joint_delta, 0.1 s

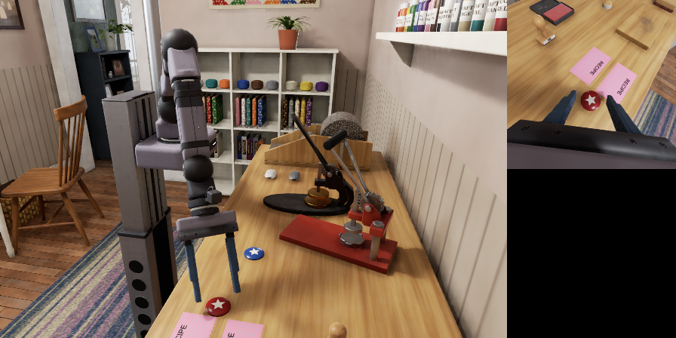R joints 59 44 110 1 -8 0, 340 -472 40, 28 -48 -83, -86 -51 0, 74. Torso joints 878. Camera 534 -1024 559, -19 91 -37, 98 20 0

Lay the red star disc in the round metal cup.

R502530484493485506500
